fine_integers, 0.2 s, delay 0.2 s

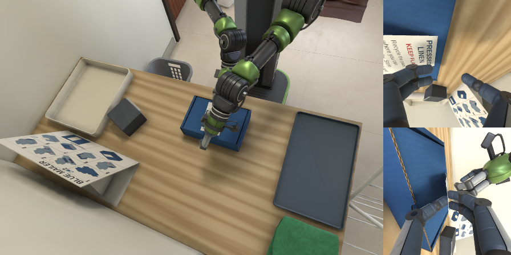R 478 -4 110, 95 1 -31, 31 1 95, 0, tips 0 -5 143, 12 8 143, -12 8 143. L 608 -12 112, 14 -41 -90, 98 15 9, 48, tips 0 33 130, 12 -32 130, -12 -32 131. Base. Camera 850 205 884, -30 -31 -90, -38 90 -19
47848,-400,10990,14269,14445,10510,0,0,-465,14251,1152,826,14279,-1152,812,14266,60821,-1156,11172,17995,20559,-3138,4814,0,3329,12966,1151,-3191,13048,-1151,-3199,13074,0,0,0

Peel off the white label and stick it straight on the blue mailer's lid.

47539,-408,10408,14401,14576,10404,0,0,471,13729,1152,280,14049,-1152,234,14036,60822,-1164,8533,17991,20556,-3122,4869,0,3329,12960,1151,-3159,13060,-1151,-3252,13049,16,-2,0
